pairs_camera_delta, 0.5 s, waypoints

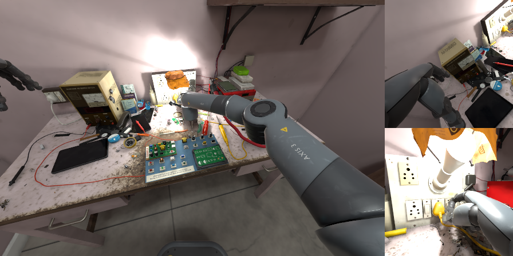R -83 -156 796, -51 9 86, 38 -87 32, 0, tips 35 77 94, 29 105 122, 6 41 64, -13 37 59. L -500 -95 369, 0 73 68, 21 66 -72, 96, tips 17 13 122, 29 -106 123, 6 -107 125, -18 -107 121. Base. Head 0 43. Camera 466, 0 -73 -68

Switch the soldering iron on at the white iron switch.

R: position x=+1 y=+6 z=-5 rotation rx=-0.7 ry=+0.0 rz=-0.1 thumb thumb_x=+0 thumb_y=+0 thumb_z=+0 index index_x=+1 index_y=+7 index_z=-5 middle middle_x=+0 middle_y=+0 middle_z=+0 ring ring_x=+0 ring_y=+0 ring_z=+0 | L: position x=-1 y=-1 z=+2 rotation rx=-0.1 ry=+0.0 rz=+0.0 | base forward=+0 left=+0 turn_left=+0.0 | head pan=+0.3 tilt=-0.1
